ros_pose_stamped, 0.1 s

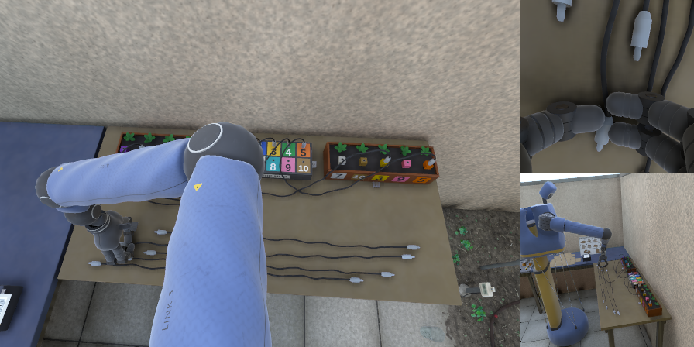R 568 159 10, -15 -2 -99, -99 -7 16, 2, tips 0 -14 159, 15 8 158, -15 12 160. Base. Camera 423 -278 927, 40 2 -91, 2 -100 -1
pose: {position: {x: 0.5683, y: 0.1593, z: 0.0102}, orientation: {x: 0.728, y: -0.681, z: -0.051, w: 0.059}}
gripper: {position: 0.0018}
thumb: {thumb_x: 0.0000, thumb_y: -0.0141, thumb_z: 0.1585}
index: {index_x: 0.0152, index_y: 0.0084, index_z: 0.1581}
middle: {middle_x: -0.0152, middle_y: 0.0119, middle_z: 0.1599}
base: {forward: 0.0000, left: 0.0000, turn_left: 0.000}

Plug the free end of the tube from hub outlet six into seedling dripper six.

pose: {position: {x: 0.5686, y: 0.1600, z: 0.0306}, orientation: {x: 0.728, y: -0.681, z: -0.051, w: 0.060}}
gripper: {position: 0.0000}
thumb: {thumb_x: 0.0000, thumb_y: 0.0009, thumb_z: 0.1495}
index: {index_x: 0.0152, index_y: 0.0005, index_z: 0.1534}
middle: {middle_x: -0.0152, middle_y: -0.0021, middle_z: 0.1529}
base: {forward: 0.0000, left: 0.0001, turn_left: 0.000}
